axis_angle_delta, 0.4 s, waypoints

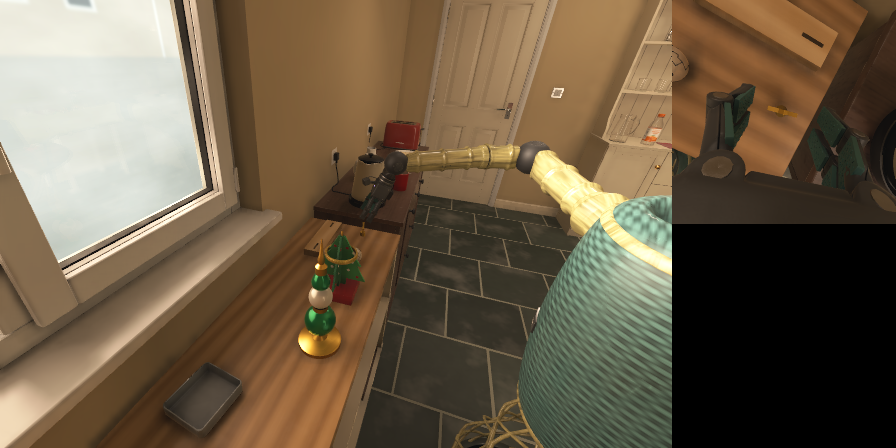R 822 -346 108, 33 20 -92, 50 -87 -1, 76. Camera 264 637 665, 51 -71 -48, -80 -60 4

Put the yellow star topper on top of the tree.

position: 1.8 0.7 -5.3; rotation: -0.46 -0.50 0.74 0.7
